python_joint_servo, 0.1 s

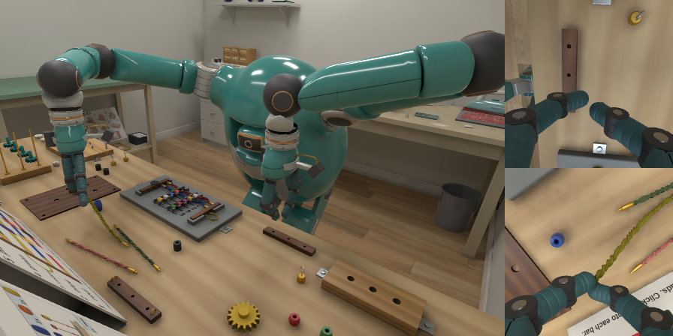R joints 121 61 -81 88 101 -85 -7, 581 -150 85, 3 6 -100, 48 87 7, 40, tips 0 -3 141, 12 102 130, -12 6 143. L joints 150 90 -114 131 -68 77 62, 381 243 93, -7 0 -100, 100 0 -7, 48, tips 0 9 145, 12 -9 146, -12 -103 128. Torso joints 356. Base. Camera 851 517 434, -73 -54 -42, -60 80 4
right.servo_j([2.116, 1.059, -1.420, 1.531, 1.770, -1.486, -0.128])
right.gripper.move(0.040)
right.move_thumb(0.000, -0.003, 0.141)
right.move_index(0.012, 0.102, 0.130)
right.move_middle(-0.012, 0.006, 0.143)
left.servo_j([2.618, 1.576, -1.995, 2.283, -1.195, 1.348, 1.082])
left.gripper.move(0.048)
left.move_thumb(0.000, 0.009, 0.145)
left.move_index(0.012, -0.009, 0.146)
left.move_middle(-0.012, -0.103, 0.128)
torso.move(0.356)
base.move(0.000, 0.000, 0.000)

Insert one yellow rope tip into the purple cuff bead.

right.servo_j([2.187, 1.045, -1.379, 1.488, 1.811, -1.579, -0.100])
right.gripper.move(0.025)
right.move_thumb(0.000, 0.008, 0.135)
right.move_index(0.012, 0.104, 0.128)
right.move_middle(-0.012, -0.010, 0.133)
left.move_index(0.012, -0.008, 0.146)
